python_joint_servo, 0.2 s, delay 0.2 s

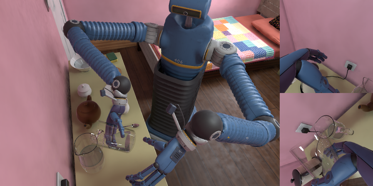R joints 121 36 -104 109 -120 55 28, 850 4 258, 72 68 -13, 26 -44 -86, 87, tips 14 -5 143, 23 97 142, 6 99 142, -11 101 137. L joints 94 37 -50 84 73 -69 69, 924 150 384, 13 -73 -67, -98 -17 0, 116, tips 15 27 139, 23 -111 143, 6 -111 142, -11 -111 138. Torso joints 227. Camera 1159 284 987, -59 -33 -74, -49 87 0
right.servo_j([2.107, 0.627, -1.816, 1.897, -2.100, 0.951, 0.484])
right.gripper.move(0.087)
right.move_thumb(0.014, -0.005, 0.143)
right.move_index(0.023, 0.097, 0.142)
right.move_middle(0.006, 0.099, 0.142)
right.move_ring(-0.011, 0.101, 0.137)
left.servo_j([1.643, 0.641, -0.878, 1.464, 1.278, -1.197, 1.197])
left.gripper.move(0.116)
left.move_thumb(0.015, 0.027, 0.139)
left.move_index(0.023, -0.111, 0.143)
left.move_middle(0.006, -0.111, 0.142)
left.move_ring(-0.011, -0.111, 0.138)
torso.move(0.227)

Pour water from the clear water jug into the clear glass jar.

right.servo_j([2.148, 0.536, -1.899, 1.946, -2.283, 1.104, 0.509])
right.gripper.move(0.073)
right.move_thumb(0.017, 0.034, 0.141)
right.move_index(0.022, 0.069, 0.140)
right.move_middle(0.006, 0.082, 0.141)
right.move_ring(-0.011, 0.093, 0.138)
left.servo_j([1.642, 0.642, -0.878, 1.465, 1.277, -1.196, 1.197])
left.move_thumb(0.016, 0.027, 0.138)
left.move_ring(-0.011, -0.111, 0.137)
